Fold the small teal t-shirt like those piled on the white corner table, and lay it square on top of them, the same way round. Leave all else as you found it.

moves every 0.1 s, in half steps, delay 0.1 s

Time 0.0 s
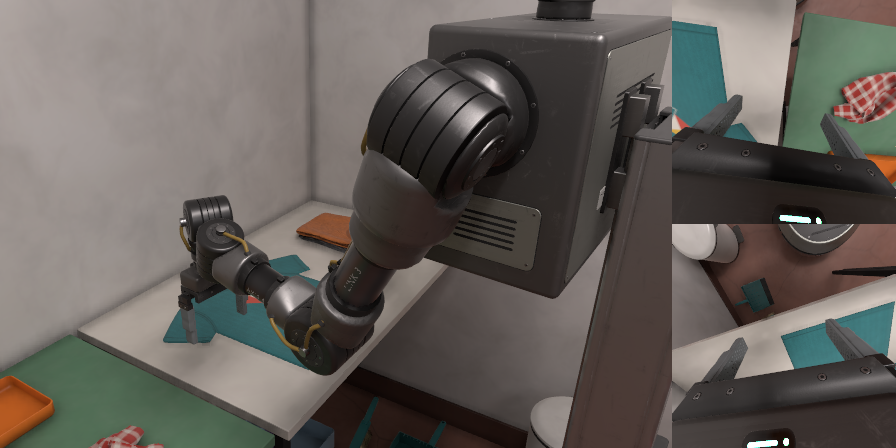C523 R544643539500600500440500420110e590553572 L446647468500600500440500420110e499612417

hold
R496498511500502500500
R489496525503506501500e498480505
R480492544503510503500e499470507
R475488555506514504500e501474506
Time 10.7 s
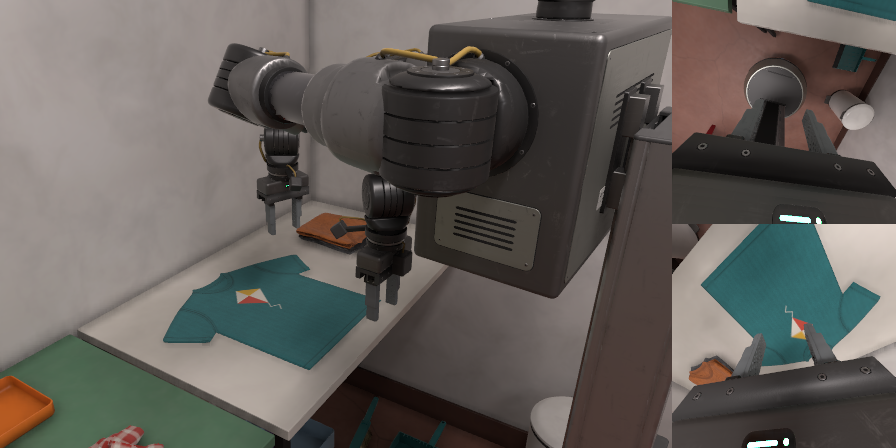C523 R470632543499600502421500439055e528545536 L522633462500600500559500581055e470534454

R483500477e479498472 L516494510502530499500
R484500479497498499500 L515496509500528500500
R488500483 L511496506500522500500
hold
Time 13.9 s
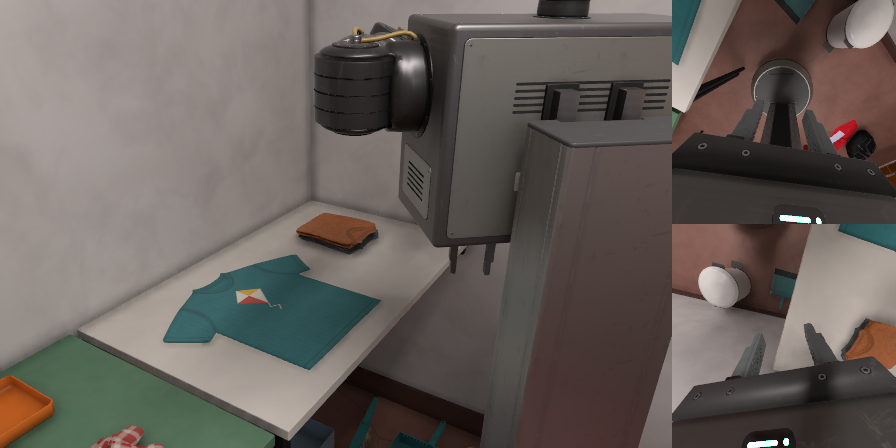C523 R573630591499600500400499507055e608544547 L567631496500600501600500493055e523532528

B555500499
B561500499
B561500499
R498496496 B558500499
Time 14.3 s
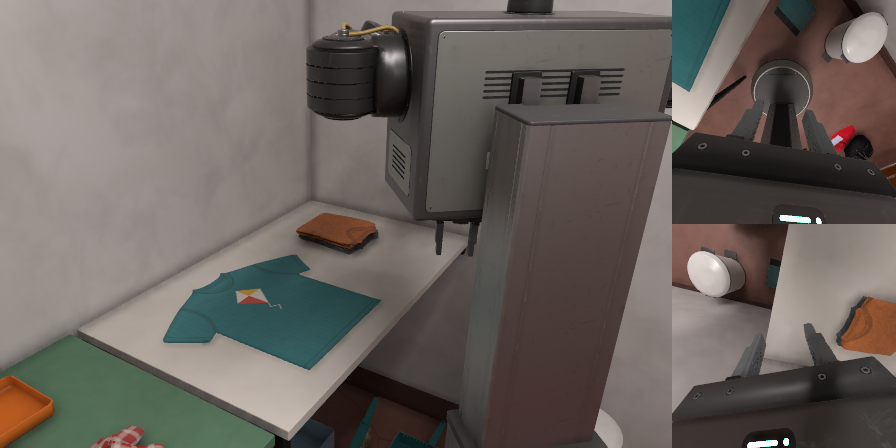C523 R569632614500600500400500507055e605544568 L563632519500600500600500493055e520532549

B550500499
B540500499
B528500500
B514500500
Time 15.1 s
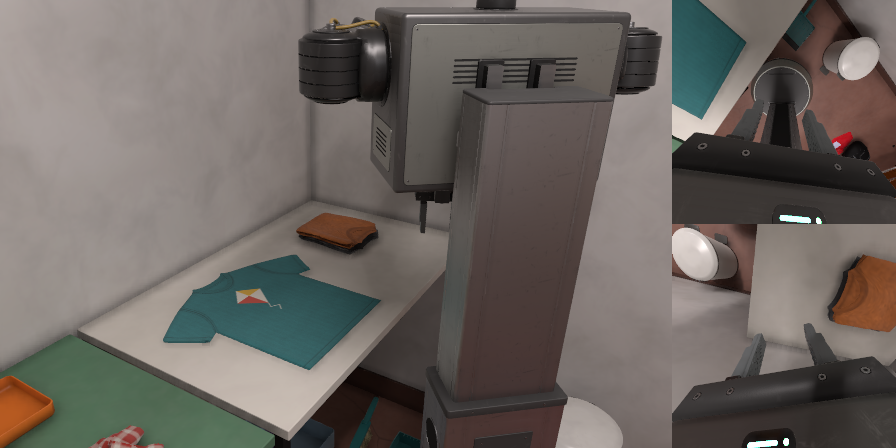C523 R564631638500600500400500506055e599544593 L558632543500600500600500494055e515532573

R494504505 B503500541
L495502504 B504500549
B505500555
R498498496502498499500 B505500562
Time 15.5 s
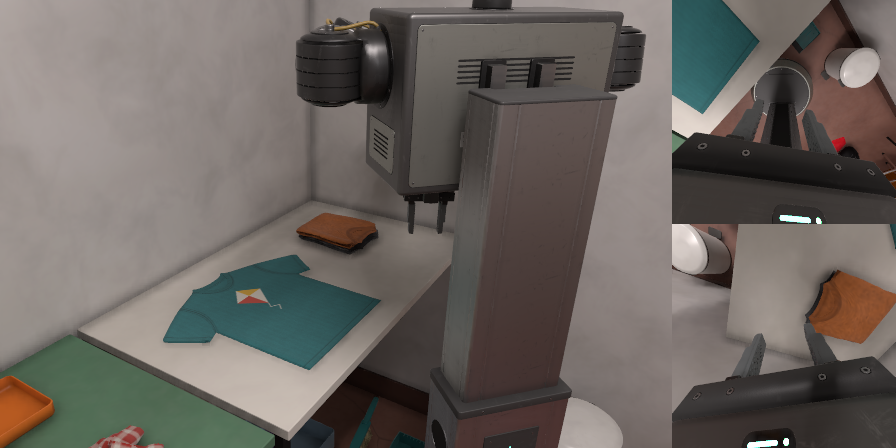C523 R545632638500600500400500495055e586544597 L550632544500600500600500505055e504532568

R498498496 L500498496 B505500569
B505500575
B506500579
R497500499 B507500583
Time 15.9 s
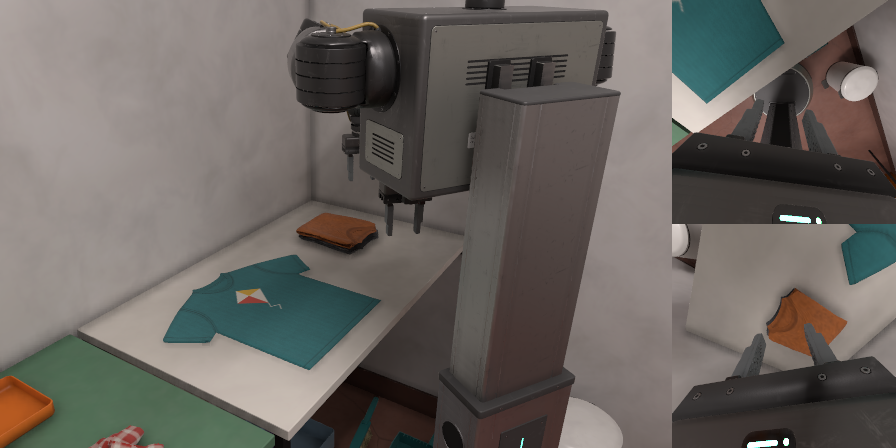C523 R513631633500600500403500475055e561544601 L537632541500600500597500524055e486532556

L497500499500498500500 B507500585
B507500587
R499498498 B507500587
B507500585
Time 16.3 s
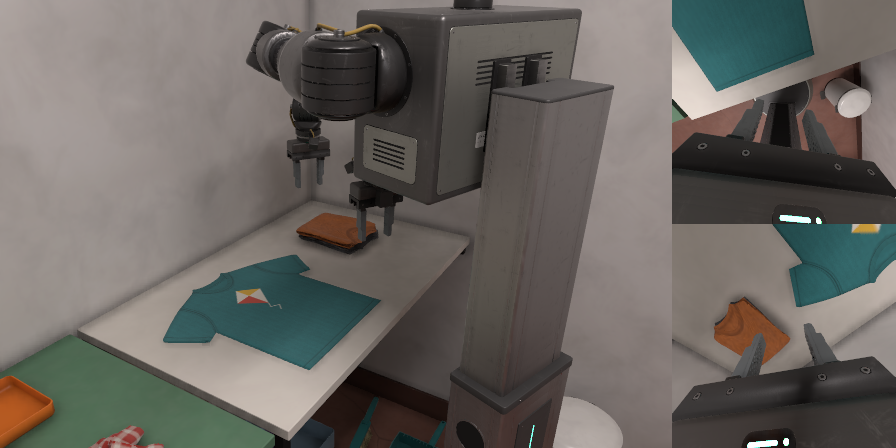C523 R476632619500600500412500453055e530544599 L520632535500600500588500547055e468532538

B507500584
B506500581
B506500577
B506500571
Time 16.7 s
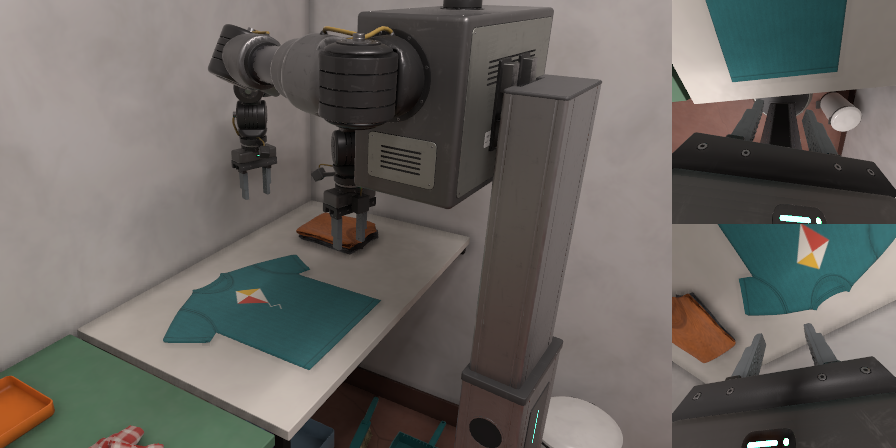C523 R443632596500600500425500433055e500544589 L506632525500600500574500567055e455532515

B506500565
R503500501 B505500558
B504500550
B503500541
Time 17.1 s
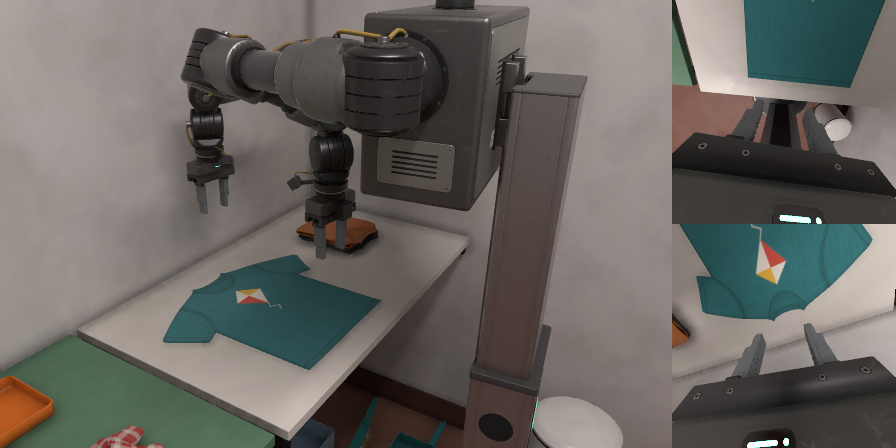C523 R421631572500600500439500420055e479544577 L497632515500600500560500580055e448532496

R503498503 L503498503 B502500532
L503498503500502500500 B502500522
B501500513
R502500504
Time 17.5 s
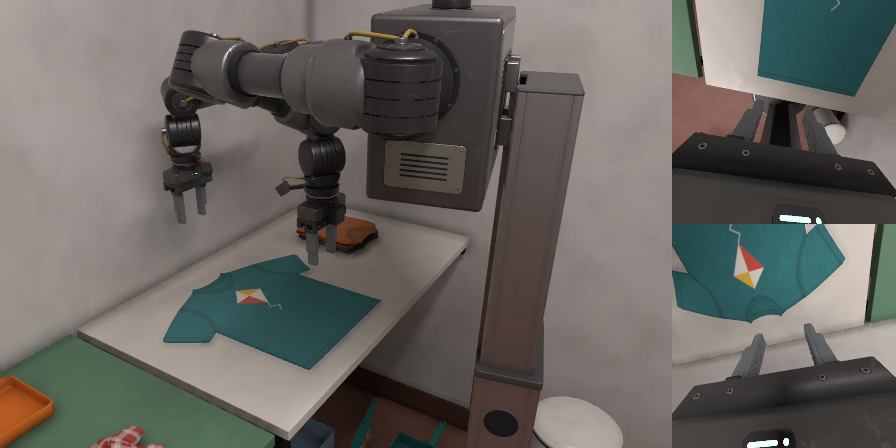C523 R413631559500600500448500415055e469544569 L493631509500600500552500585055e446532485

hold
hold
hold
R500500500
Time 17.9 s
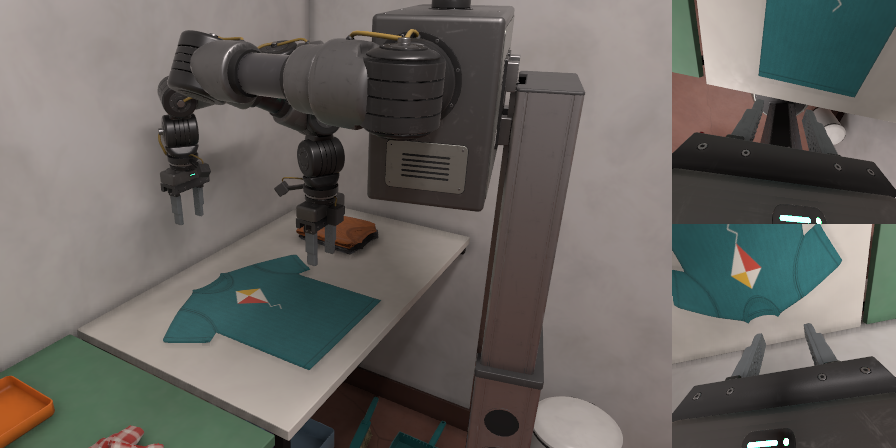C523 R412631558500600500448500414055e469544569 L493631509500600500552500585055e446532484

hold
hold
hold
R500502500 L500502500
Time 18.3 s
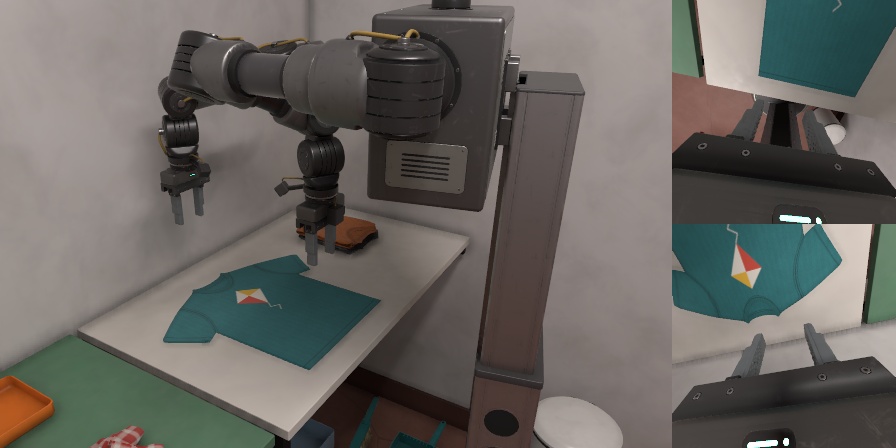C523 R412631558500600500448500414055e469544569 L493631509500600500552500585055e446532484

R500508500e500508500 L500508500e500508500
R500520500e500520500 L500520500e500520500
R500534500e501534502 L500534500e500534500
R500546500e500546500 L500546500e500546500
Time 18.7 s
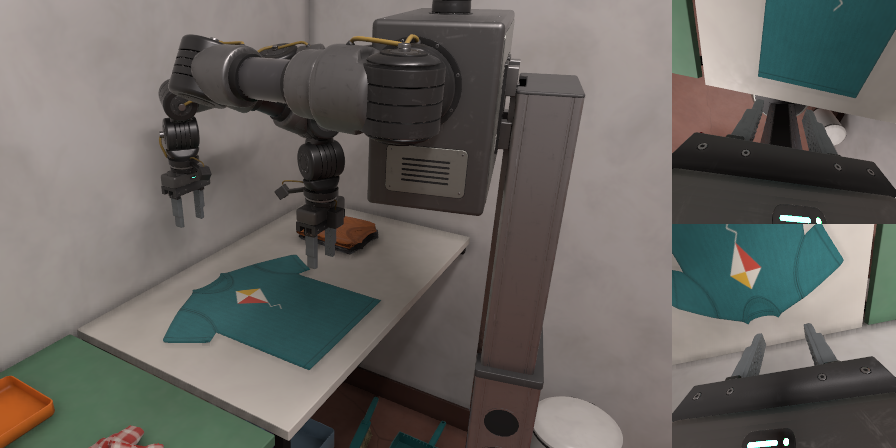C523 R412634558500600500448500414055e469545569 L493634509500600500552500585055e446534484

R500556500e501556497 L500556500e500556500
R500558500e500556496 L500558500e500558500
R500554500e501552497 L502554499e500554500
R500548500e500548500 L502550499e500550500
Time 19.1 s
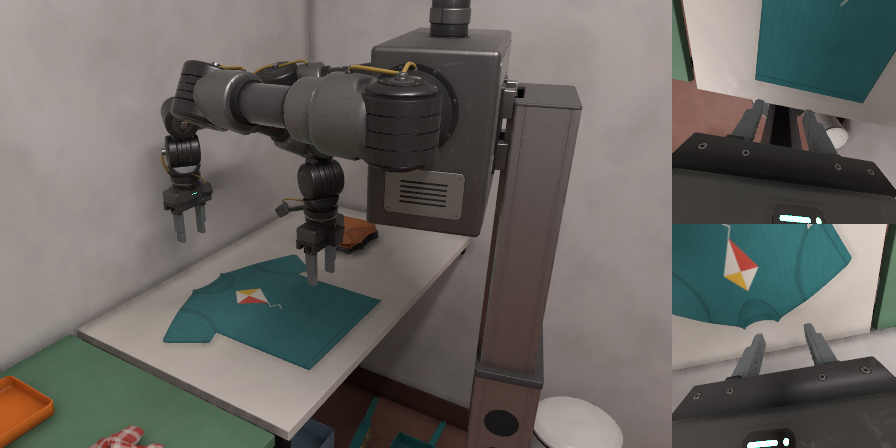C523 R412644559500600500448500414055e469555569 L493644509500600500552500585055e446544484

R499546498e500548500 L502548499e500548500
R500550500e500552500 L500552500e500552500
R500552500e500552500 L500552500e500552500
R500552500e501550502 L500550500e500550500
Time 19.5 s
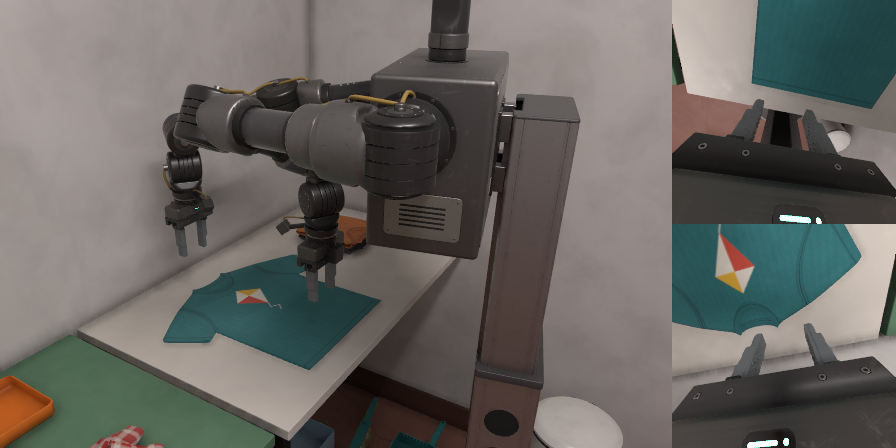C523 R412654558500600500448500414055e469564569 L493654509500600500552500585055e446553485

R500552500e500550500 L500550500e500550500
R502548499e500550500 L500548500e500550500
R502546499e500548500 L500548500e500548500
R500542500e500544500 L500542500e500544500
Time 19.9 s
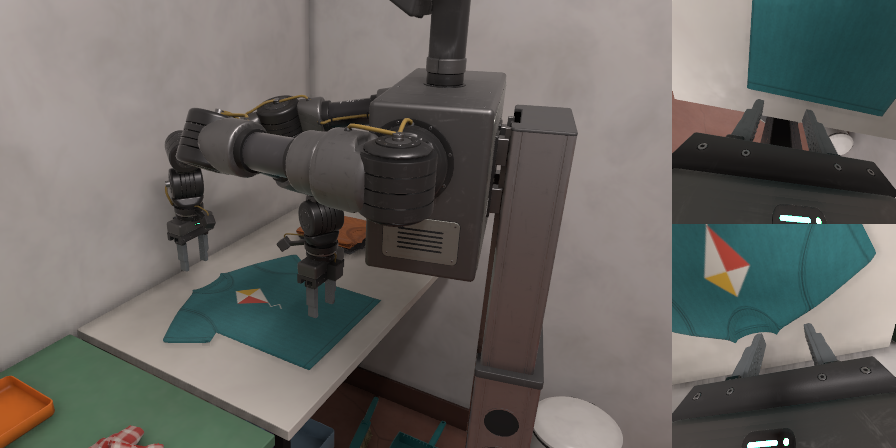C523 R412663558500600500448500414055e469574569 L493664509500600500552500585055e446563484

R500544500e500544500 L500544500e500544500
R500544500e500544500 L500544500e500544500
R499542498e500542500 L500542500e500542500
R500536500e500540504 L502536499e500538500
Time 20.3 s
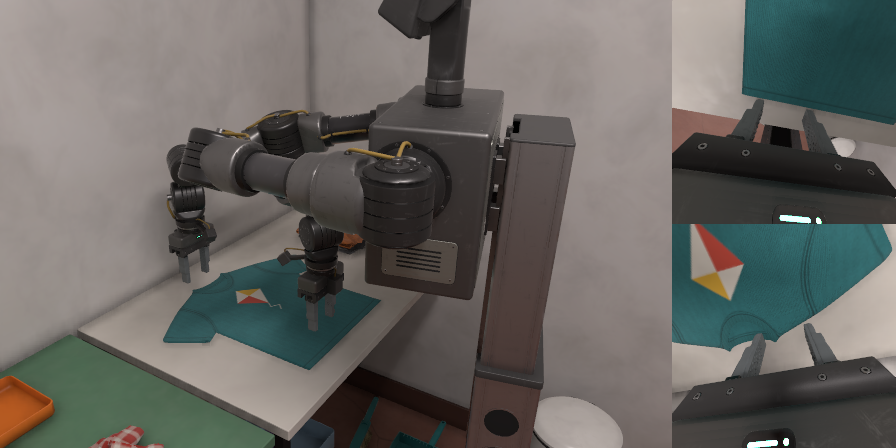C523 R412672558500600500448500414055e469582569 L493672509500600500552500585055e446571484

R500526500e501532506 L502526499e500530500
R500514500 L500514500e500514500
hold
hold
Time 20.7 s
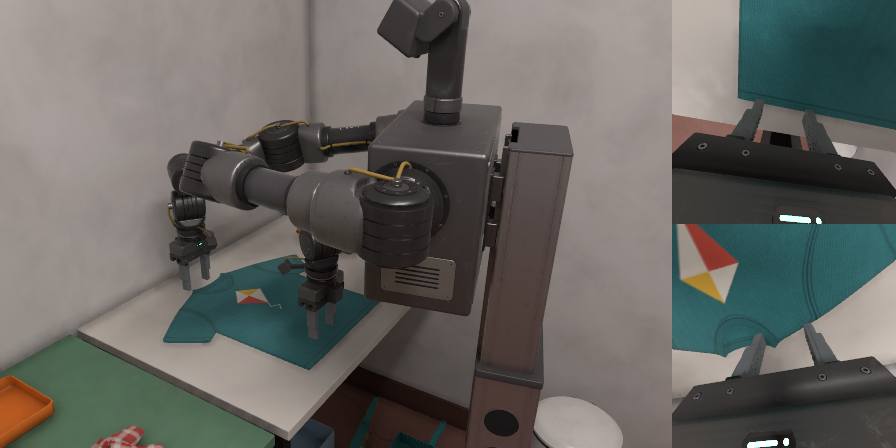C523 R412676558500600500448500414055e469589569 L493676509500600500552500585055e446577484

hold
hold
hold
R500508500 L500510500
R501518497 L499518498
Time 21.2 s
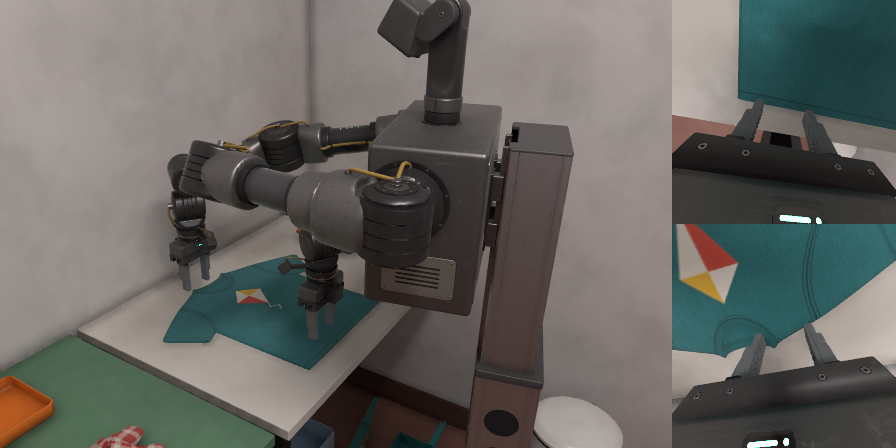C523 R412676558500600500448500414055e469589569 L493676509500600500552500585055e446577484

R500528496 L499528498
R499532494 L499532498500498500500e496544491
R499536494 L497536499e493558484
R499536494 L497536497
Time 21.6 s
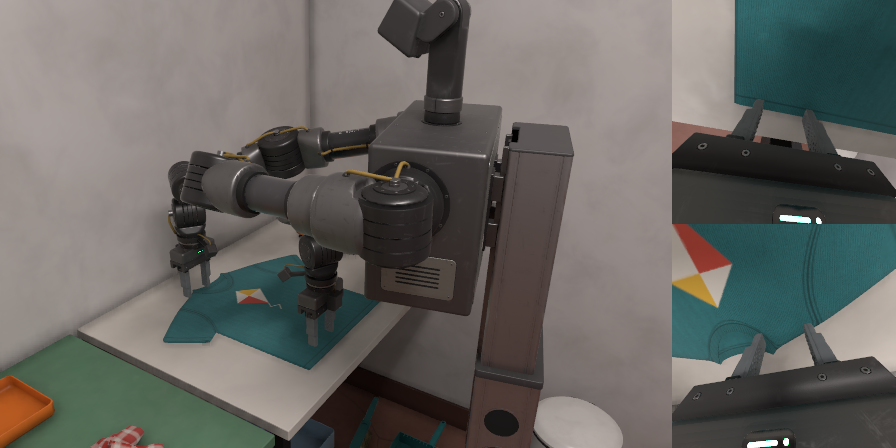C523 R412681558500600500448500414055e469592566 L493682509500600500552500586055e446581484

R499532494500498500500 L497532497
R498522495 L497524499
R499514498 L499514498
L500506500
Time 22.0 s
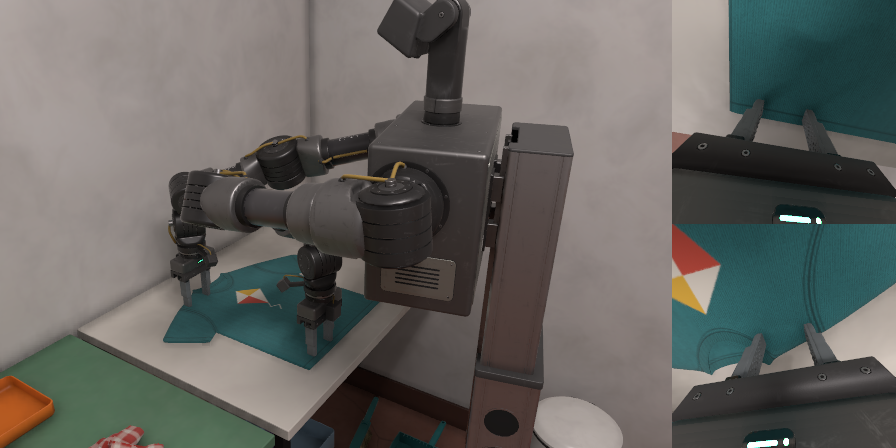C523 R412687556500600500449500414055e469596561 L492687508500600500551500586055e446589482

hold
hold
R500504500 L500502500
R500506500 L500506500
R502508499 L500508500
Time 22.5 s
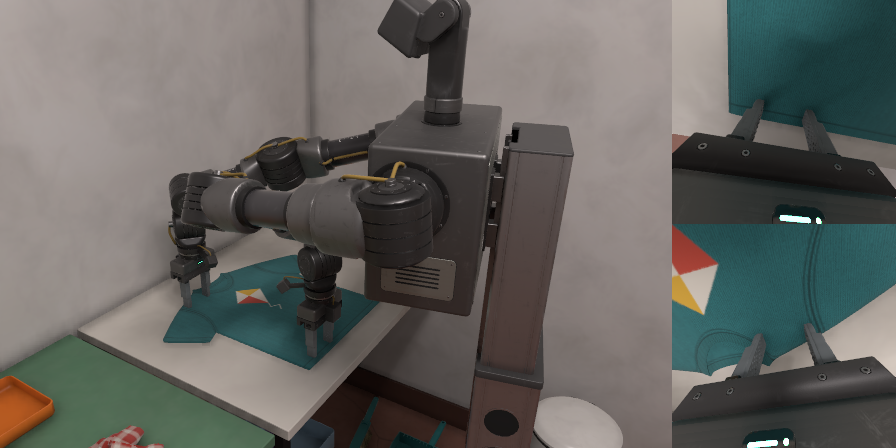C523 R412688557500600500449500414055e469597560 L492688508500600500552500586055e446590482

R502508499 L502508499
hold
L500506500
R500506500
hold
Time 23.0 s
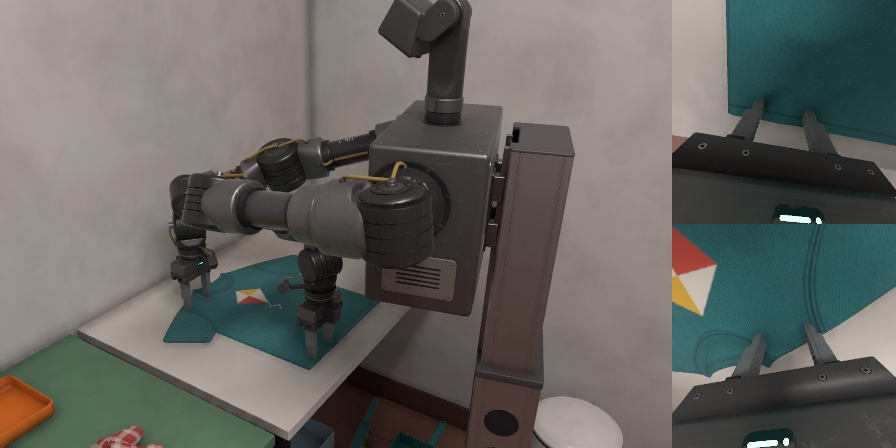C523 R412688557499600500449500414055e469597559 L492688508500600500552500586055e446591482

hold
hold
R500506500500500500495 L500506500500500500495
hold
hold
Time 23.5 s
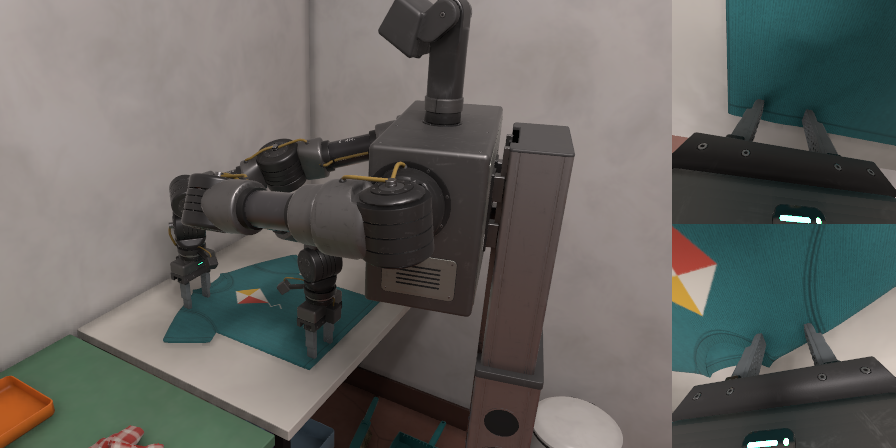C523 R412688557500600500449500414055e469597559 L492688508500600500552500586055e446591482

hold
R502506499499500498495 L500506500499500498494
hold
hold
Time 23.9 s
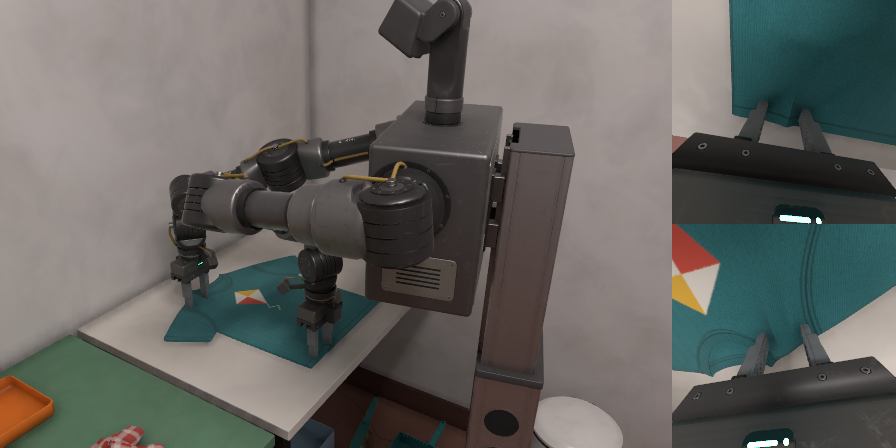C523 R412688557500600500449500414045e469598558 L492688508500600500552500586044e446591482

R500506500500500500500
R500506500500500500495 L500506500500498500495
hold
R500506500500500500495 L499506498500500500495
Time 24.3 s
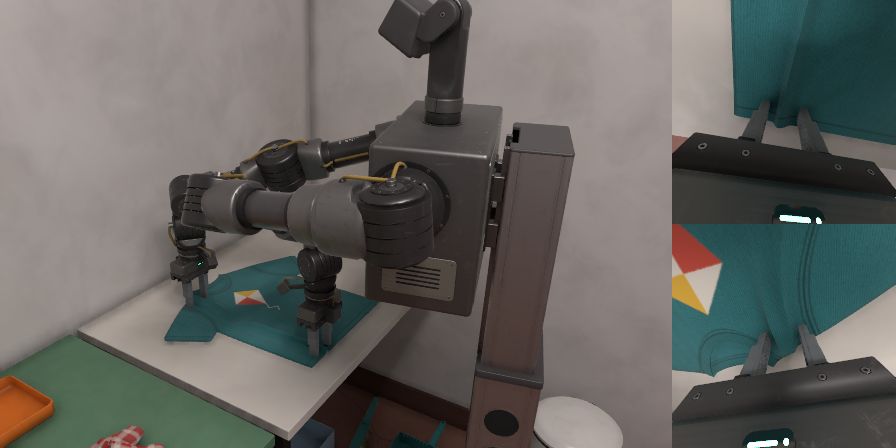C523 R412688556500600500449500414040e469598558 L492688508500600500551500586040e446591481

hold
hold
hold
R501506502500500500495 L500506500500500500495
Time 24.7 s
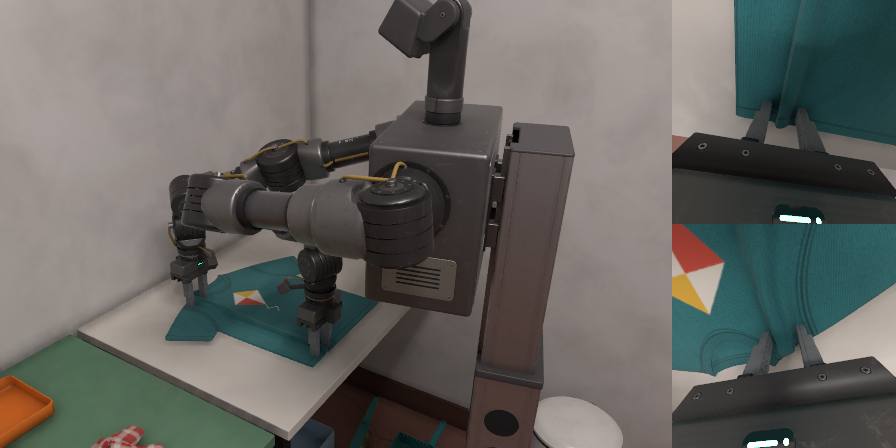C523 R412688556500600500449500414035e469598558 L492688508500600500551500586035e446591481

hold
hold
hold
hold
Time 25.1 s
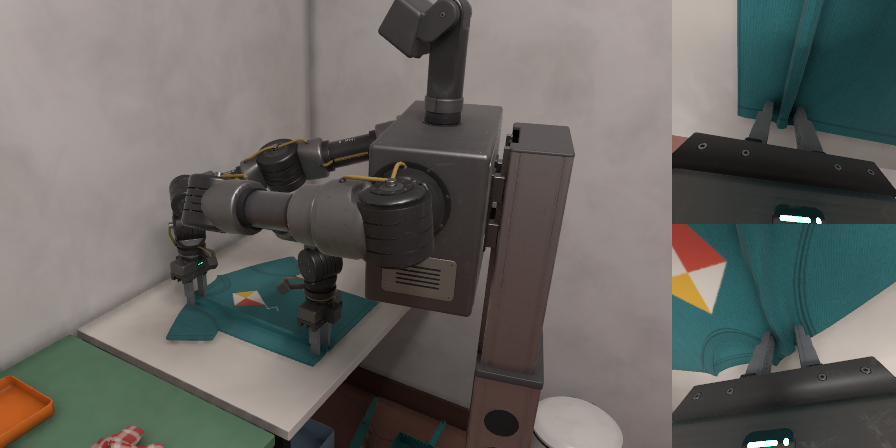C523 R412688556500600500449500414030e469598559 L492688508500600500551500586030e446591482

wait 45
R500506500500500500494 L500506500500500500495
hold
hold
hold
R500506500499500498495 L499506498499500498494
